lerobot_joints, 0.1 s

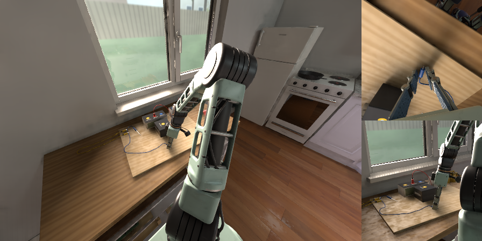R joints 66 31 36 119 -9 31 -66, 426 -203 36, 20 15 -97, -62 79 -1, 25. Torso joints 311. Base. Camera -15 79 640, 60 -51 -62, -65 -76 0
{"j1.pos": 66.0, "j2.pos": 31.1, "j3.pos": 36.4, "j4.pos": 118.6, "j5.pos": -8.6, "j6.pos": 31.0, "j7.pos": -65.5, "grip.pos": 18, "t1.pos": 310.6, "forward.pos": 0.0, "left.pos": 0.0, "turn_left.pos": 0.0}

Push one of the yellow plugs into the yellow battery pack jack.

{"j1.pos": 66.0, "j2.pos": 31.1, "j3.pos": 36.3, "j4.pos": 118.7, "j5.pos": -8.6, "j6.pos": 31.0, "j7.pos": -65.5, "grip.pos": 19, "t1.pos": 310.6, "forward.pos": -0.1, "left.pos": 0.0, "turn_left.pos": 0.0}
